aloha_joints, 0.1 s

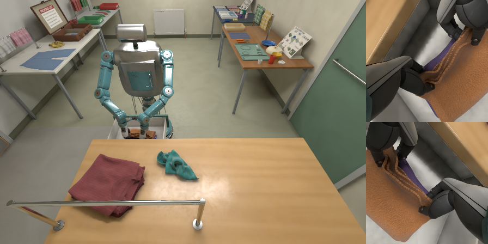R joints 52 16 -64 71 37 -75 51, 502 -100 697, -43 3 -90, 90 -4 -43, 6, tips 16 33 124, 20 54 125, 4 54 125. L joints 61 4 -72 51 47 -67 30, 527 45 696, -42 12 -90, -86 26 44, 6, tips 16 -36 124, 21 -57 125, 4 -58 124. Torso joints 279. Base. Camera 1415 349 1793, -70 1 -72, 2 100 -1
[1.059, 0.078, -1.253, 0.890, 0.815, -1.162, 0.519, 0.06, 0.016, -0.036, 0.124, 0.021, -0.057, 0.125, 0.004, -0.058, 0.124, 0.914, 0.287, -1.125, 1.231, 0.648, -1.313, 0.890, 0.06, 0.016, 0.033, 0.124, 0.020, 0.054, 0.125, 0.004, 0.054, 0.125, 0.279, 0.000, 0.000, 0.000]

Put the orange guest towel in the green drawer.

[1.064, 0.056, -1.257, 0.845, 0.814, -1.159, 0.504, 0.00, 0.018, -0.056, 0.116, 0.021, -0.045, 0.120, 0.004, -0.053, 0.122, 0.919, 0.268, -1.126, 1.193, 0.647, -1.310, 0.885, 0.00, 0.018, 0.055, 0.116, 0.020, 0.041, 0.120, 0.004, 0.049, 0.122, 0.279, 0.000, 0.000, 0.000]
